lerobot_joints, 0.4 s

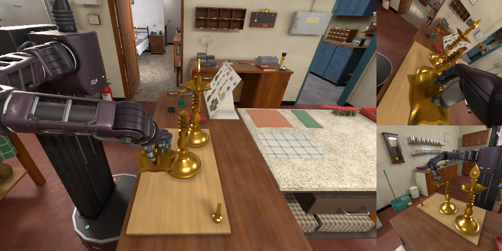R joints 104 72 -114 93 131 -62 -71, 454 -290 1042, 1 3 -100, 22 97 3, 21, tips 13 21 104, 20 55 105, 5 55 105, -9 35 47, -18 35 43. Torso joints 735. Base. Camera 591 -657 1395, -10 83 -55, 99 15 3
{"j1.pos": 104.3, "j2.pos": 71.9, "j3.pos": -114.1, "j4.pos": 92.5, "j5.pos": 130.6, "j6.pos": -61.6, "j7.pos": -70.9, "grip.pos": 26, "thumb_x.pos": 12.6, "thumb_y.pos": 20.8, "thumb_z.pos": 104.3, "index_x.pos": 19.9, "index_y.pos": 54.6, "index_z.pos": 105.0, "middle_x.pos": 4.8, "middle_y.pos": 54.6, "middle_z.pos": 105.2, "ring_x.pos": -8.8, "ring_y.pos": 35.2, "ring_z.pos": 47.3, "little_x.pos": -18.2, "little_y.pos": 34.8, "little_z.pos": 42.8, "t1.pos": 735.1, "forward.pos": 0.0, "left.pos": 0.0, "turn_left.pos": 0.0}

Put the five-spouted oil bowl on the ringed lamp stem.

{"j1.pos": 111.8, "j2.pos": 63.7, "j3.pos": -108.8, "j4.pos": 91.4, "j5.pos": 133.2, "j6.pos": -70.7, "j7.pos": -63.4, "grip.pos": 8, "thumb_x.pos": 15.5, "thumb_y.pos": 47.3, "thumb_z.pos": 94.4, "index_x.pos": 18.7, "index_y.pos": 43.0, "index_z.pos": 101.2, "middle_x.pos": 4.6, "middle_y.pos": 42.1, "middle_z.pos": 99.7, "ring_x.pos": -8.4, "ring_y.pos": 34.8, "ring_z.pos": 47.1, "little_x.pos": -17.9, "little_y.pos": 34.8, "little_z.pos": 42.7, "t1.pos": 734.8, "forward.pos": 0.0, "left.pos": 0.0, "turn_left.pos": 0.0}
